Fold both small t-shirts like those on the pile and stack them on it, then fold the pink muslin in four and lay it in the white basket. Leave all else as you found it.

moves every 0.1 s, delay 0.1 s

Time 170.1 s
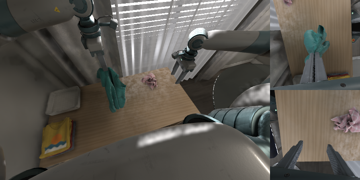C557 R567624349500600500487500599070e643546310 L459589336500600500529500404003e381536306 E483557

R499477498e499477502 L499477498e501479501
R499476498e499476502 L499476499e501478501
R500475499e499475502 L499475499e501477501
R500474499e499475502 L499475498e501477501
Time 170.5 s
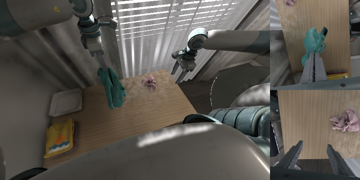C557 R567624348500600500487500599070e643546310 L459589336500600500529500404003e381535306 E483557

R500472499e499474502 L500473498e501475501
R499471498e499473502 L500472498e501474501
R499471499e498471502 L499471499e501473501
R499472498e498472502 L499472498e501474501
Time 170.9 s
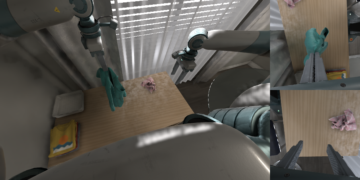C557 R567624349500600500487500599070e643547310 L459589336500600500529501404003e381536306 E483557

R499472499e498472502 L499472498e501474501
R499472498e499473502 L499472498e501474501
R499475498e498473502 L499475498e500475501
R499480498e498476503 L499480498e500480501
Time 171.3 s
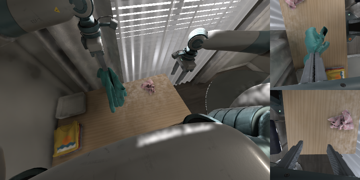C557 R567624348500600500487500599070e643546310 L459589336500600500529501404003e381536306 E483557

R499487499e498483503 L499488498e501486501
Le501495501
hold
hold
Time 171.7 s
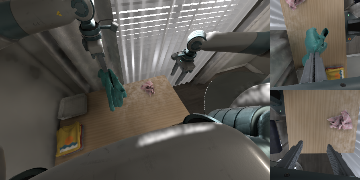C557 R567626349500600500487500599070e642545311 L459591336500600500529501404003e380536306 E483557

hold
hold
hold
hold
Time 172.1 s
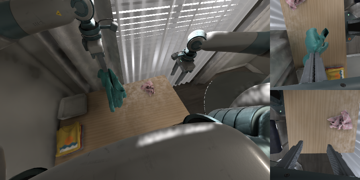C557 R567626349500600500487500599070e642545311 L459591336500600500529500404003e380536306 E483557

hold
E506499
E525496
E550492
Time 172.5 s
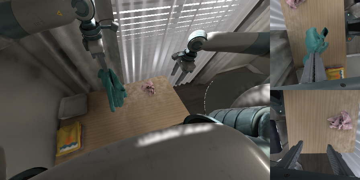C557 R569626348500600500489500599070e643545309 L460591336500600500528501404003e381536307 E483557

E566489
R499499498 E561490
hold
hold
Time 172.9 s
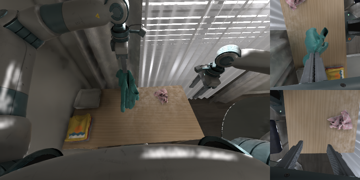C555 R595627326500600500513500599070e658546270 L487592342500600501503501400003e404537333 E498555

hold
hold
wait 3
R495500500500500503500
R489502502500499507500
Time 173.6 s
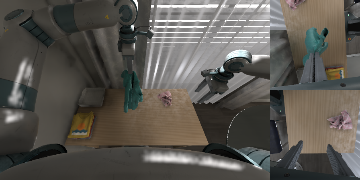C555 R599627322500600500517500599070e659547264 L492592342500600501499501400003e408537336 E500554

R481506505501498513500
R475508507501498517495
R471509508501498520500
R469509509501497521500
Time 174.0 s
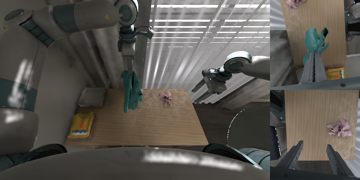C555 R593629324484599500515502599065e660549262 L492592342500600501499501400003e408537336 E500554

R467510508501497521500
R466510507501497521495
R464510507501498521500
R464510506502498521500
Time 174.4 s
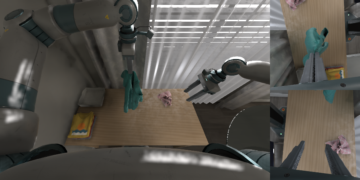C555 R583633327463593500511505599060e660551263 L492592342500600501499501400003e408537336 E500554

R463510505502498521500
R463510505502498521500e496510513
R462511505502498521500
R462511505503499520500 L499499499
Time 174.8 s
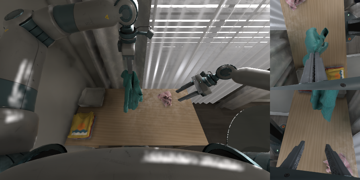C555 R570637330441581500507505600060e659555265 L492592342500600501499501400003e408537336 E500554

R460511504503499520500
R459511503503499521496
R457512502502499521500
R457512503503499521500
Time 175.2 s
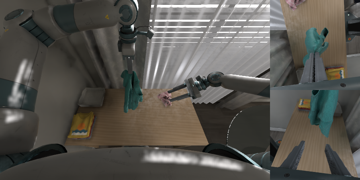C555 R557641332423564500504504600056e657561271 L492592342500600501499501400003e408537336 E500554

R455512502503499521500e484541520
R456512502503499520500
R461511501502499517500
R470508500502499513500e485541507
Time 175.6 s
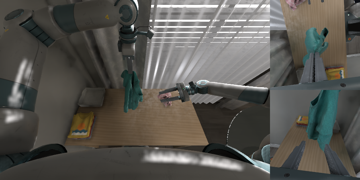C555 R542646333410543500501501600056e652574277 L492592342500600501499501400003e408537336 E500554

R481504499501500508500
R491501498501500504500
R497499499
hold
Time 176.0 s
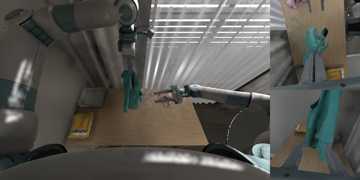C555 R534648333405531500500500600056e649585278 L492591342500600500499500400003e408536336 E500554

hold
hold
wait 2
R496498494500502500500
R492497490500505500500
